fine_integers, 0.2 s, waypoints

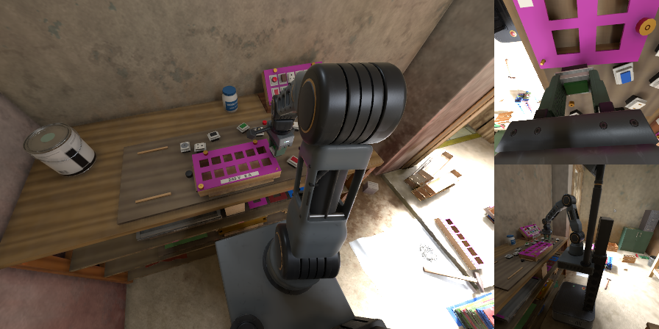R 422 -98 121, 0 -1 -100, 100 8 0, 36. Base. Camera 9 145 677, 55 -17 -82, -30 -96 0
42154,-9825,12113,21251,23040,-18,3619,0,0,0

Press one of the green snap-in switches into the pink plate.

41517,-4085,11707,21971,22407,101,0,-7,0,3
